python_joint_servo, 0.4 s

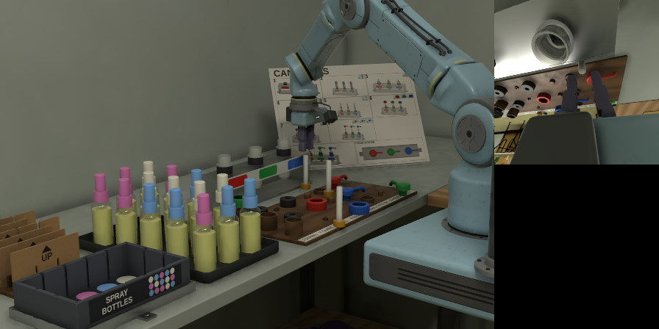R joints 15 54 -9 72 -8 63 -47, 660 -209 890, 1 0 -100, 9 -100 0, 20. Torso joints 517. Base. Camera -595 1309 1298, 67 -71 -22, -73 -69 -2
arm.servo_j([0.256, 0.937, -0.151, 1.265, -0.146, 1.102, -0.823])
arm.gripper.move(0.020)
torso.move(0.517)
base.move(0.000, 0.000, 0.000)

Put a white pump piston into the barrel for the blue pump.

arm.servo_j([0.262, 0.988, -0.142, 1.269, -0.123, 1.036, -0.806])
